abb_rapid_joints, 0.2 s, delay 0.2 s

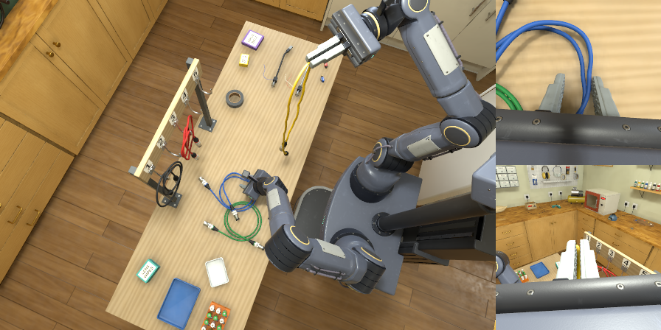R joints -103 24 -127 69 79 81 111, 421 -124 682, 62 78 -11, 78 -61 13, 5. L joints -9 50 15 111 70 -32 103, 520 30 18, 54 -11 -83, -20 -98 0, 34. Torso joints 477. Base. Camera 403 282 1222, 11 -26 -96, -93 -37 -1
T_ROB_R: MoveAbsJ [-102.7,24.4,-127.5,68.9,79.2,81.1,111.4], vmax, fine, tool0;
T_ROB_R: g_MoveTo 4.7;
T_ROB_L: MoveAbsJ [-9.3,50.4,14.7,111.0,69.7,-32.3,103.3], vmax, fine, tool0;
T_ROB_L: g_MoveTo 34.4;
Set_torso [477.5];
Set_base [0.0,0.0,0.0];

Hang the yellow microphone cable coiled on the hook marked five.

T_ROB_R: MoveAbsJ [-107.7,27.8,-135.0,77.0,78.3,83.7,99.3], vmax, fine, tool0;
T_ROB_R: g_MoveTo 0.3;
T_ROB_L: MoveAbsJ [-10.1,48.2,14.7,111.2,73.6,-31.9,100.1], vmax, fine, tool0;
